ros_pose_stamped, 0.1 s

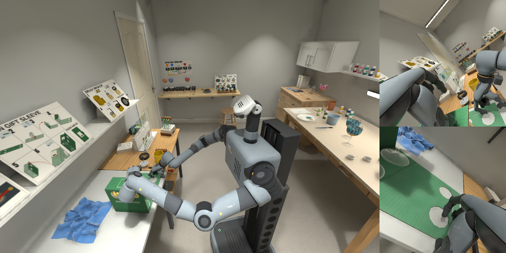R 591 -286 27, -1 0 -100, 92 -38 -1, 28, tips 17 16 108, 27 77 109, 6 44 75, -13 40 67. L 665 -107 248, 2 -59 -81, -4 81 -59, 30, tips 17 -14 123, 26 -77 125, 6 -43 75, -13 -40 67. Base. Camera 445 624 924, -12 -87 -48, -98 17 -6
right_pose: {position: {x: 0.5913, y: -0.2864, z: 0.0272}, orientation: {x: -0.831, y: -0.556, z: 0.006, w: 0.003}}
right_gripper: {position: 0.0276}
right_thumb: {thumb_x: 0.0173, thumb_y: 0.0160, thumb_z: 0.1078}
right_index: {index_x: 0.0267, index_y: 0.0766, index_z: 0.1087}
right_middle: {middle_x: 0.0056, middle_y: 0.0437, middle_z: 0.0747}
right_ring: {ring_x: -0.0131, ring_y: 0.0405, ring_z: 0.0669}
left_pose: {position: {x: 0.6650, y: -0.1067, z: 0.2482}, orientation: {x: -0.024, y: 0.950, z: -0.310, w: 0.005}}
left_gripper: {position: 0.0302}
left_thumb: {thumb_x: 0.0169, thumb_y: -0.0136, thumb_z: 0.1235}
left_index: {index_x: 0.0263, index_y: -0.0774, index_z: 0.1250}
left_middle: {middle_x: 0.0056, middle_y: -0.0434, middle_z: 0.0750}
left_ring: {ring_x: -0.0131, ring_y: -0.0402, ring_z: 0.0667}
base: {forward: 0.0000, left: 0.0000, turn_left: 0.000}

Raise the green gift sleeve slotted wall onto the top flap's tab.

left_pose: {position: {x: 0.6648, y: -0.1068, z: 0.2476}, orientation: {x: -0.024, y: 0.950, z: -0.310, w: 0.005}}
left_gripper: {position: 0.0323}
left_thumb: {thumb_x: 0.0175, thumb_y: -0.0116, thumb_z: 0.1241}
